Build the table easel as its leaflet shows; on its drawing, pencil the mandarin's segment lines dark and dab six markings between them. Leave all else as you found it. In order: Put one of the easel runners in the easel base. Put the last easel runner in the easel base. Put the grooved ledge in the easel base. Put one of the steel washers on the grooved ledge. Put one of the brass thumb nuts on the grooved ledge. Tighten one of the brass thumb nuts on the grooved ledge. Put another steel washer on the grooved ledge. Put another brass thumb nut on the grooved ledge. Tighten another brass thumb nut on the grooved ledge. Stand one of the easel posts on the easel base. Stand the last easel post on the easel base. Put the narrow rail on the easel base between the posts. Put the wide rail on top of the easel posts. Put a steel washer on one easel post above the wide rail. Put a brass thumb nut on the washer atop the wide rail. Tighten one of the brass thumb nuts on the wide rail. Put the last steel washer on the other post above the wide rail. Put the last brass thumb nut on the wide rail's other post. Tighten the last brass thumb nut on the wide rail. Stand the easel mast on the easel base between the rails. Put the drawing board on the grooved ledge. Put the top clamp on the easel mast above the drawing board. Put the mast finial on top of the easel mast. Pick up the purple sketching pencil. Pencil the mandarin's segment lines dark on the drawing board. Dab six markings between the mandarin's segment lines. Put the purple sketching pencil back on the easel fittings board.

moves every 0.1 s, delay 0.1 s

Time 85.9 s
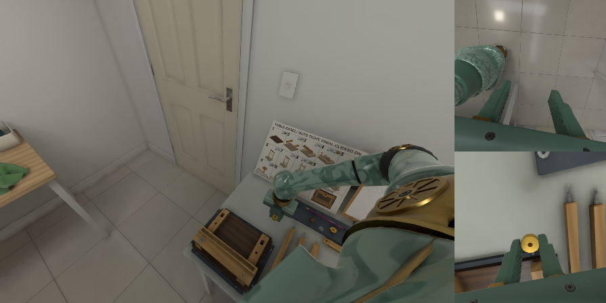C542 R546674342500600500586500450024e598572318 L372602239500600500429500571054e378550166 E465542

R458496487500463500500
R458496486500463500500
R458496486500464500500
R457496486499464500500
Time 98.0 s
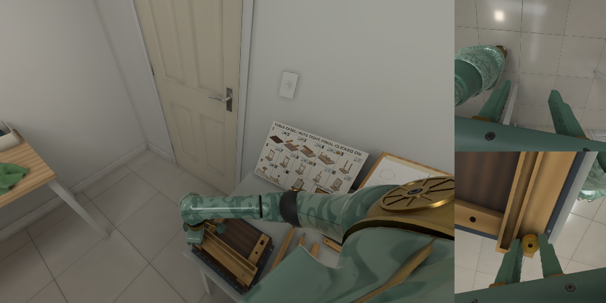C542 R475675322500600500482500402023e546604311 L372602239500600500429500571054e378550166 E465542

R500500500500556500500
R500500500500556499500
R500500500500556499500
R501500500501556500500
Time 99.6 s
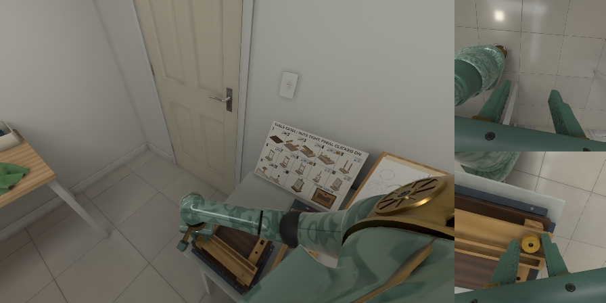C542 R475675322500600500400500504031e545610301 L372602239500600500429500571054e378550166 E465542

R500499500499443500500
R500499500499443500500
R501500500500444500500
R500500500500444500500
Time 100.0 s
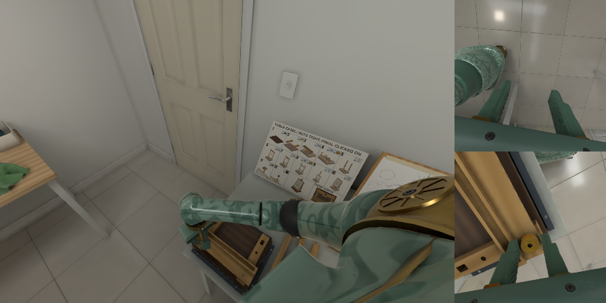C542 R475675322500600500430500428031e545607307 L372602239500600500429500571054e378550166 E465542

R500499500499444500500
R500499500499444500500
R500500500499444500500
R501500500500443500500
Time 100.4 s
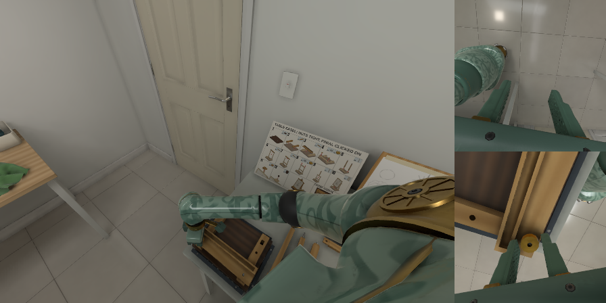C542 R475675322500600500505500400031e545603312 L372602239500600500429500571054e379550166 E465542

R501499500500443501500
R500499499499444501500
R500500499499444500500
R500500500500444500500
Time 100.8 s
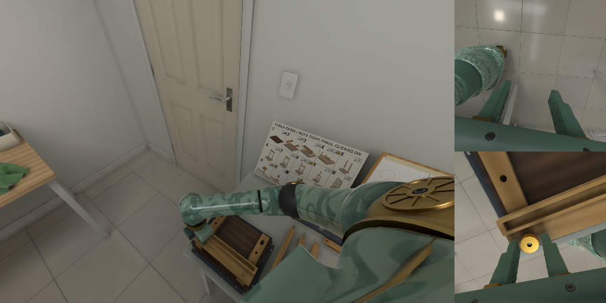C542 R475675322500600500577500436031e545600316 L372602239500600500429500571054e378550166 E465542

R500499500500444500500
R500499500500443501500
R500500500499443501500
R500499500499444500500
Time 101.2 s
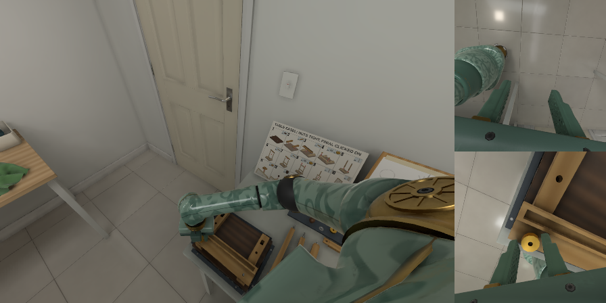C542 R475675322500600501599500514031e545597319 L372602239500600500429500571054e379550166 E465542

R500499499500444500500
R500499499500444501500
R500500500500444501500
R500500500500447500500
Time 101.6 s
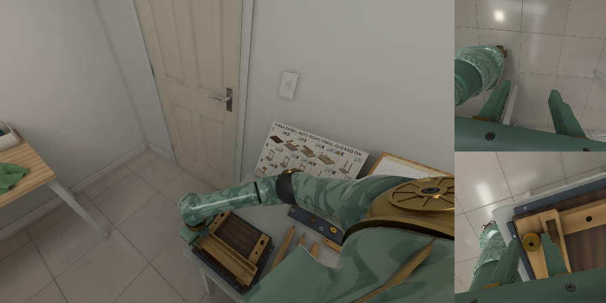C542 R475675322500600500557500582031e544595321 L372602239500600500429500571054e379550166 E465542

R500500500500466500500
R500499500499487500469
hold
R500499500500501500500
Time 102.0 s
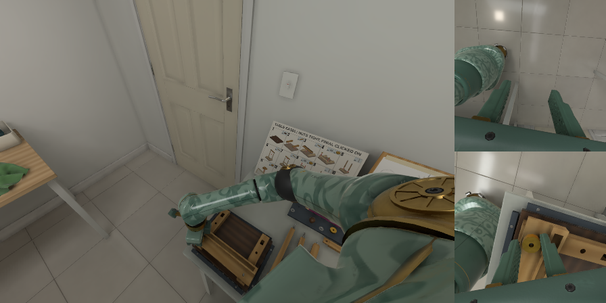C542 R475675322500600500509500600024e543593323 L372602239500600500429500571054e379550166 E465542

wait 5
R501499500
hold
hold
R501499500500523500500
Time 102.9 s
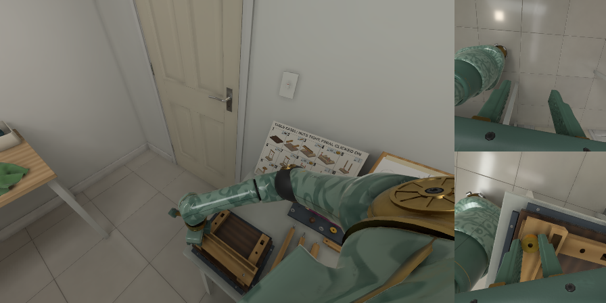C542 R475675322500600500510500600024e543593323 L372602239500600500429500571054e379550166 E465542

R501499500500546500500
R501499500500555500500
R501499500500556499500
R501499500500557499500
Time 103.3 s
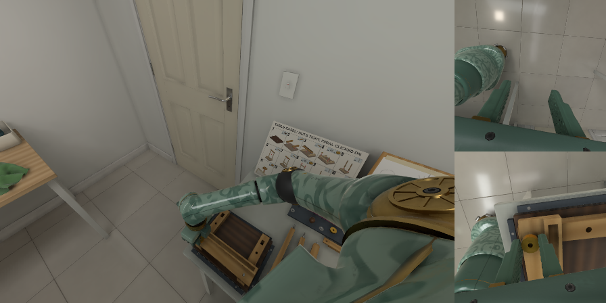C542 R475675322499600500559500581024e544595321 L372602239500600500429500571054e379550166 E465542

R500499500501556499500
R500499500501556499500
R500499500501556500500
R500499499501557500500
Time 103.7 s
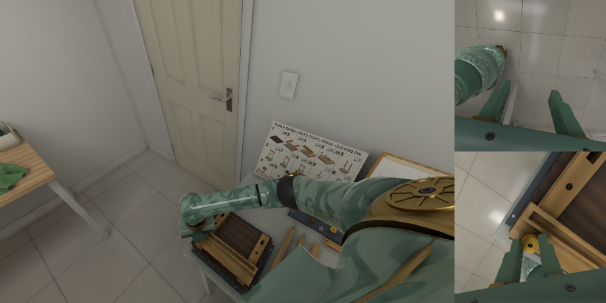C542 R475675322500600500599500512024e544597319 L372602239500600500429500571054e378550166 E465542

R500499499500557499500
R500499499500556499500
R500499500500556500500
R500499500500556500500
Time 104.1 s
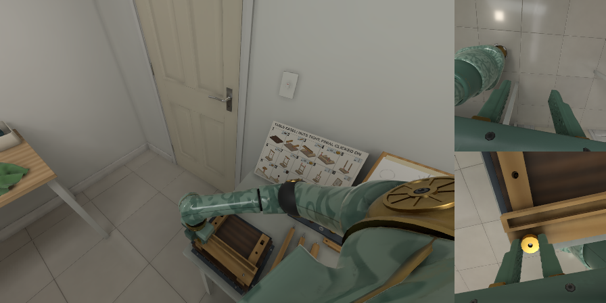C542 R475675322500600500576500434024e545600316 L372602239500600500429500571054e378550166 E465542

R500499500500557500500
R500499500500557500500
R500499500500556500500
R500499500500556500500
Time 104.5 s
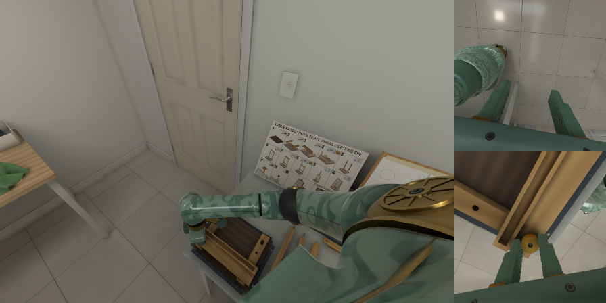C542 R475675322500600500502500400023e546603312 L372602239500600500429500571054e378550166 E465542

R500499500500556500500
R500499500500557500500
R500499500501557500500
R500499500501556500500
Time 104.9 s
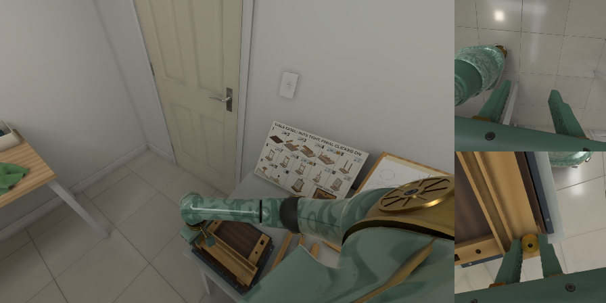C542 R475675322500600499428499431023e546606308 L372602239500600500429500571054e379550166 E465542

R501499500501556500500
R501499501500556500500
R501499501500553499500
R501499501500534499500e498503493
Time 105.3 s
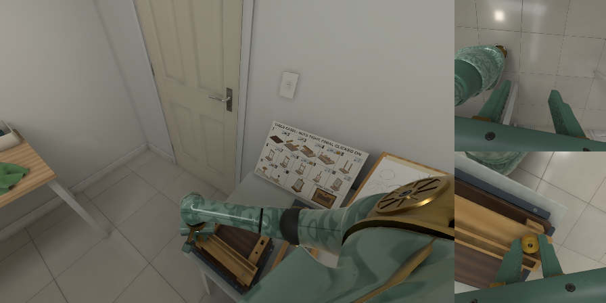C542 R475675322499600499400499506023e545610301 L372602239500600500429500571054e379550166 E465542

R501499501501512499510
R501499501501502499508
R501499500500500500500
hold
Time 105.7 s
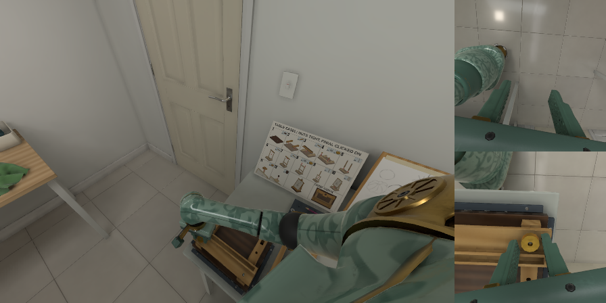C542 R475675322500600500407500536031e544611300 L372602239500600500429500571054e378550166 E465542

R500500499500495500500
R500500499500476500500
R500500500500456500500
R500500500500446500500
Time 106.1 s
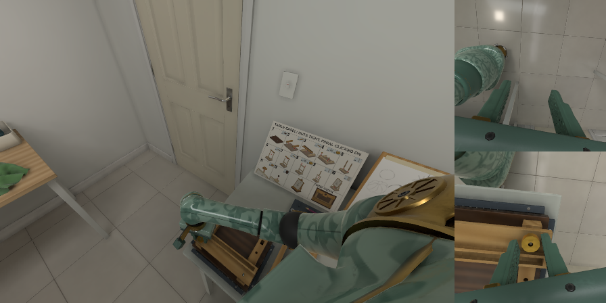C542 R475675322500600500402500522031e545610301 L372602239500600500429500571054e379550166 E465542

R500500500499444500500
R500499499499444500500
R500499500499444500500
R501499500500443500500
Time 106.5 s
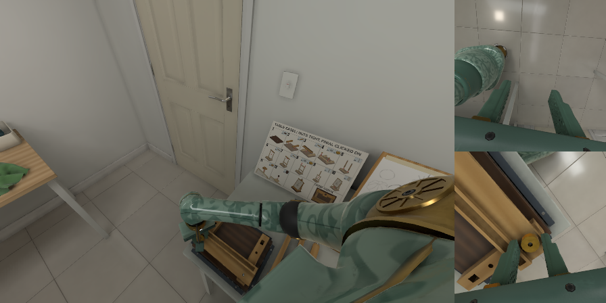C542 R475675322500600500417500445031e545607307 L372602239500600500429500571054e379550166 E465542

R501500499500443500500
R500500500499444500500
R499500500499444500500
R500499500500444500500
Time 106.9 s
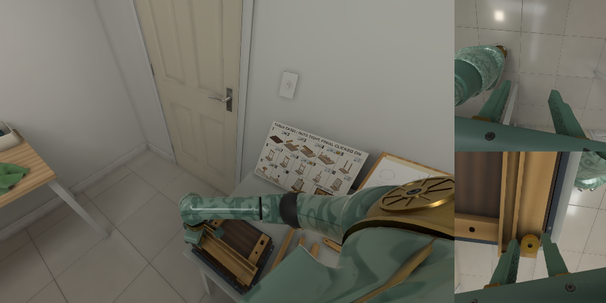C542 R475675322500600500485500401031e545604311 L372602239500600500429500571054e378550166 E465542

R500499500500444500500
R501499499499444500500
R500499500499443501500
R500500500499443501500
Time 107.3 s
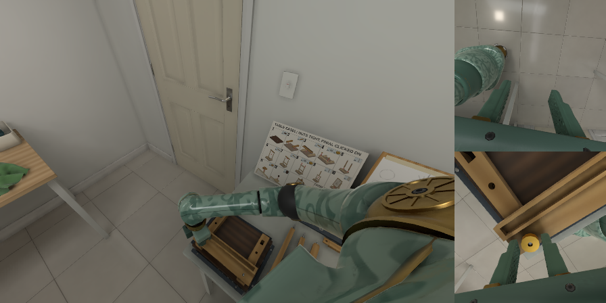C542 R475675322501600500562500422031e545601315 L372602239500600500429500571054e378550166 E465542

R500500500500444500500
R500500500500444500500
R500499500500444500500
R501499500500444500500
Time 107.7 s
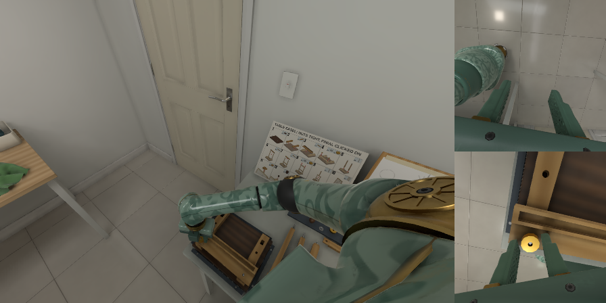C542 R475675322500600500600500493031e544598318 L372602239500600500429500571054e378550166 E465542

R500499499499443501500
R500500499499443501500
R500500500500444500500
R500500500500444500500
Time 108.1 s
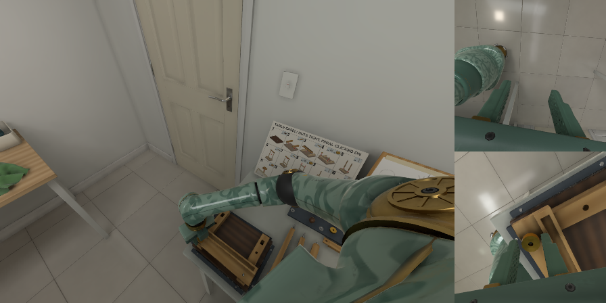C542 R475675322500600500572500569031e544595321 L372602239500600500429500571054e378550166 E465542

R500499500499447500500
R501499500499466500500
R500499500500488501469
hold
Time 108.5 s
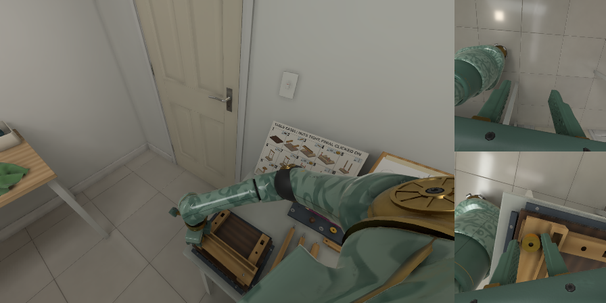C542 R475675322500600500511500599031e543593323 L372602239500600500429500571054e379550166 E465542

R500500500500500500500
hold
hold
hold
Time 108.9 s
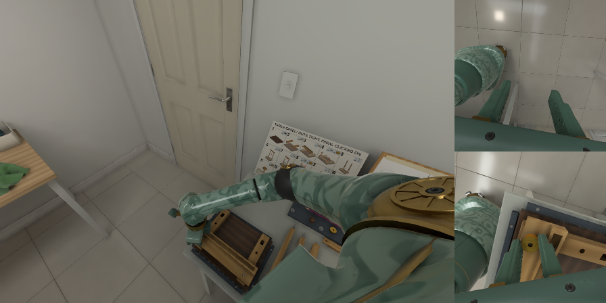C542 R475675322500600500509500600023e543593323 L372602239500600500429500571054e378550166 E465542

R500500500500524500500
R500500500500549500500
R500500500500559500500
R500500500500559500500
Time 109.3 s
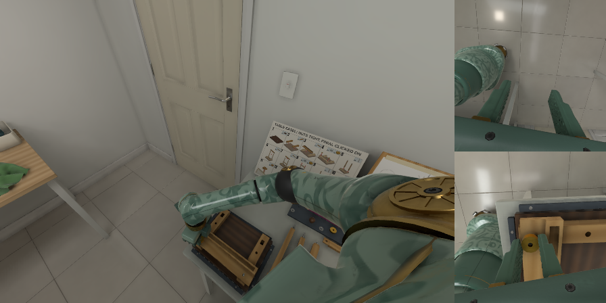C542 R475675322500600500552500585023e543594322 L372602239500600500429500571054e378550166 E465542

R501500500500559500500
R500500500500559499500
R500500500500559499500
R500500500501559499500
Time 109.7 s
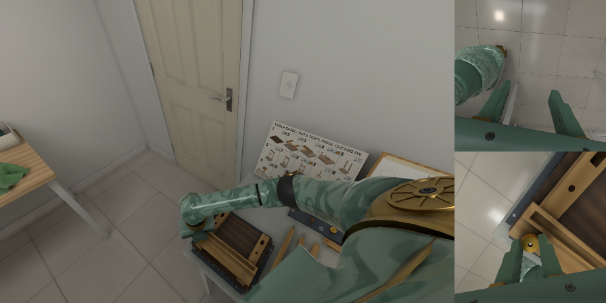C542 R475675322500600500599500516023e544596320 L372602239500600500429500571054e378550166 E465542

R500500500501559499500
R500500500500559499500
R500500500500559500500
R500500500500559500500
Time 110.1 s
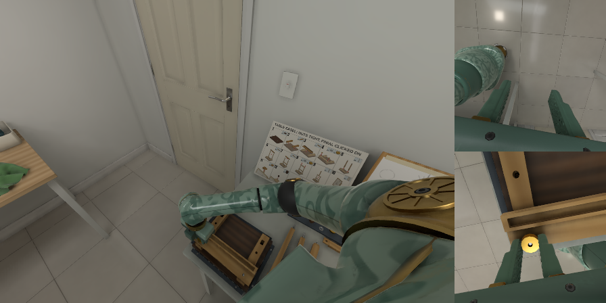C542 R475675322500600500576500435023e545599317 L372602239500600500429500571054e378550166 E465542

R500500500500559500500
R500500500500559500500
R500500500500559500500
R500500500500559500500
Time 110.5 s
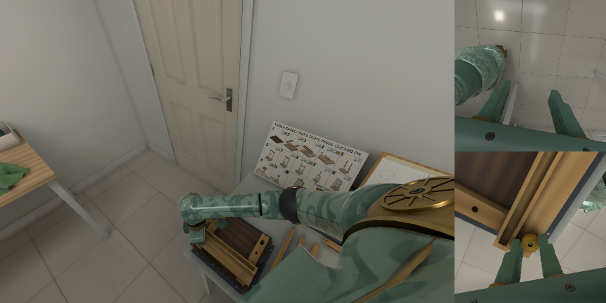C542 R475675322500600500500500400023e546602313 L372602239500600500429500571054e378550166 E465542

R500500500500559500500
R500500500500559499500
R501500500500559499500
R501500500501559500500
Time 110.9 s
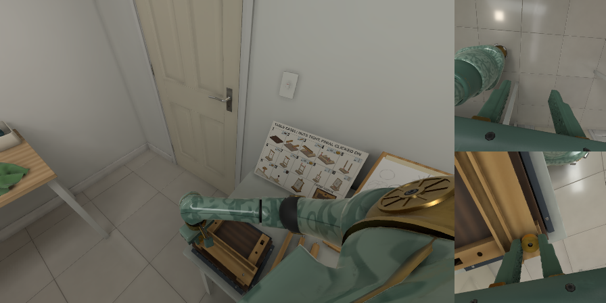C542 R475675322500600499424499435023e545606309 L372602239500600500429500571054e378550166 E465542

R501500500501559500500
R501500500501557499500
R501500500500490500500
hold
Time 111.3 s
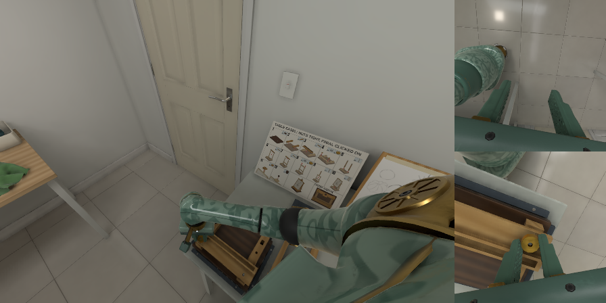C542 R475675322500600500400500504024e545610302 L372602239500600500429500571054e379550166 E465542

hold
hold
hold
R500500499500516500500
R501500499500534500500
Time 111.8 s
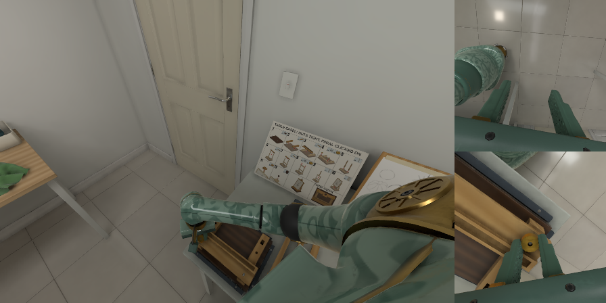C542 R475675322499600500403499476023e546608305 L372602239500600500429500571054e379550166 E465542

R500500500500543500500
R500500500501541500500
R501500500501527500500
R500500499500510500512
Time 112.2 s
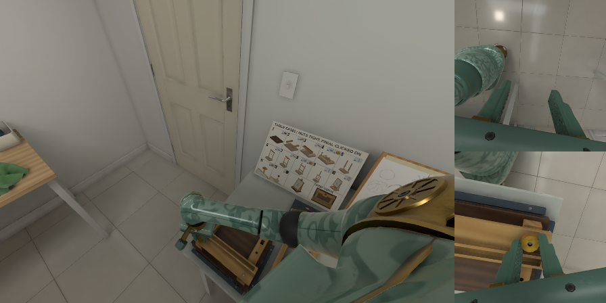C542 R475675322499600500404499528024e545611300 L372602239500600500429500571054e379550166 E465542

hold
R501500500500501500500
hold
R501497500
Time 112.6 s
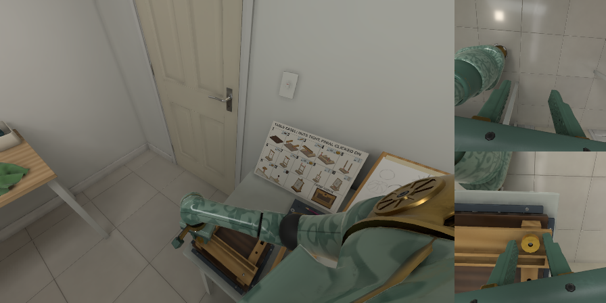C542 R475675322499600500407499536036e545611299 L372602239500600500429500571054e378550166 E465542

R502485501
R508474503
R525477510500501500500
R542488516500503500500e538495509
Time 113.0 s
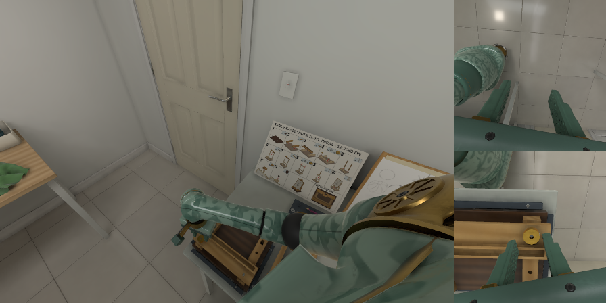C542 R477670322499600500407499537036e547611300 L372602239500600500429500571054e379550166 E465542

R550498520500504500500
R552504520499503499497
R551505520499503499500
R551505520500503500500
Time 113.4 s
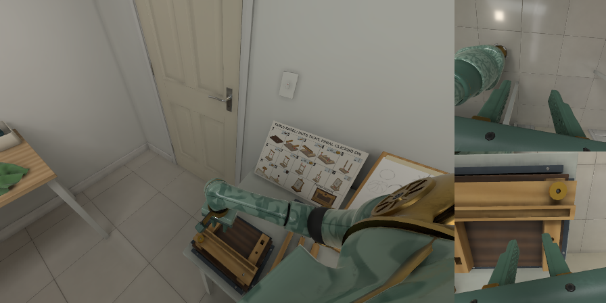C542 R496667330499600500409499541033e564608302 L372601239500600500429500571054e378550166 E465542

R551505520500503500500
R552505519500503499500
R551505519500504499500
R551505520500504500497
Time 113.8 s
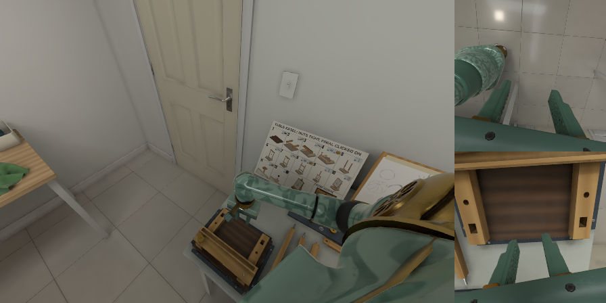C542 R517670338499600500411500545033e580602303 L372602239500600500429500571054e378550166 E465542

R551505520500503500500
R550505520500503500500
R550505520500503499500
R551505520500504499500
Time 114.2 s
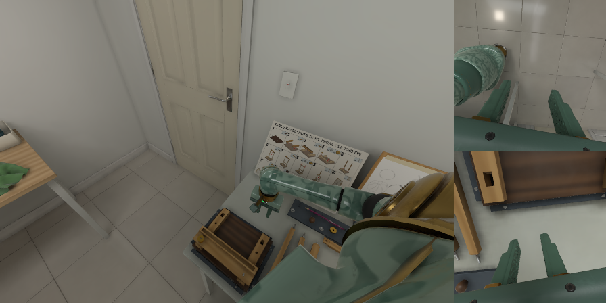C542 R539672347499600500413500550030e592595303 L372602239500600500429500571054e378550166 E465542

R551505520501504500500
R551505519501503500497
R550508519500503500500
R547511519500503500500
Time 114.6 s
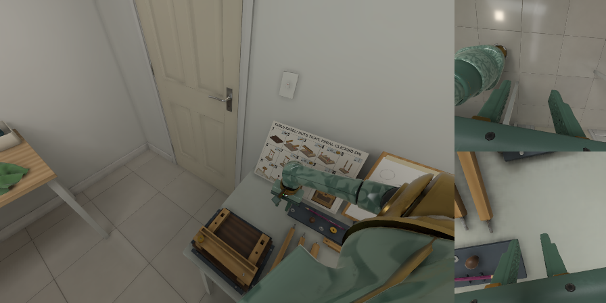C542 R560675355500600500416500554027e600588302 L372602239500600500429500571054e378550166 E465542

R531515512
R514517505500501499500
R503513500
R500505500
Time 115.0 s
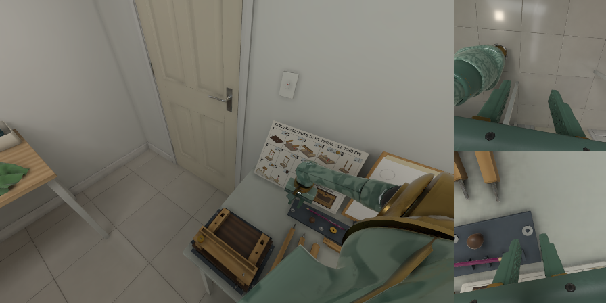C542 R574681361500600500418500557027e598589303 L372601239500600500429500571054e378550166 E465542

hold
hold
R500500500
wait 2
R500502499
